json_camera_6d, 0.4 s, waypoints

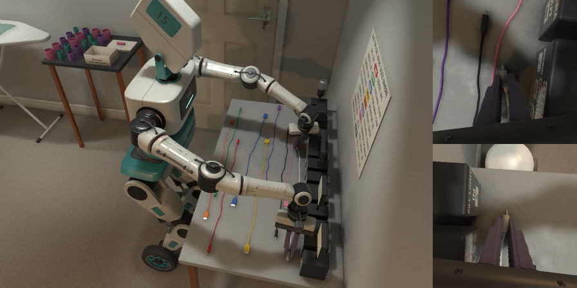R 260 396 1253, -7 90 44, -95 -20 24, 11. L 388 6 1674, 0 50 86, 100 -5 3, 11. Base. Camera 1159, -2 -74 -68
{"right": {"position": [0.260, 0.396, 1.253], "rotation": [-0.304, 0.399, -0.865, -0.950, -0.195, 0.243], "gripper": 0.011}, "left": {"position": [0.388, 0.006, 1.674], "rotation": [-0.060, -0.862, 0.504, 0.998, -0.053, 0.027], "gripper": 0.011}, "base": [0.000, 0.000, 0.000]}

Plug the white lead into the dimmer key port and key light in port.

{"right": {"position": [0.195, 0.290, 1.214], "rotation": [0.091, 0.421, -0.902, -0.995, 0.079, -0.063], "gripper": 0.000}, "left": {"position": [0.330, -0.031, 1.597], "rotation": [0.132, -0.859, 0.495, 0.989, 0.082, -0.120], "gripper": 0.000}, "base": [0.000, 0.000, 0.000]}
